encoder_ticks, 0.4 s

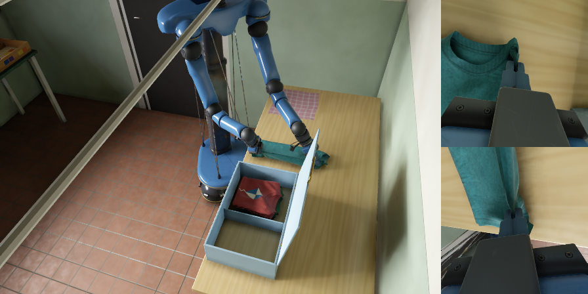R joints -7 23 80 27 -108 -28, 537 -65 58, -16 41 -90, 63 -66 -41, 4. L joints -11 42 44 -25 -57 60, 776 162 60, 55 25 -80, 61 -77 17, 4. Torso joints 657. Base. Camera 1692 -834 1469, -65 30 -70, 47 88 -7
1970,2312,2958,2351,819,1734,4,1925,2526,2553,1768,1395,2734,4,657,0,0,2048

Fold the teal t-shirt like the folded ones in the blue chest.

1989,2350,2856,2334,847,1692,2,1910,2610,2342,1705,1510,2833,2,657,0,0,2048
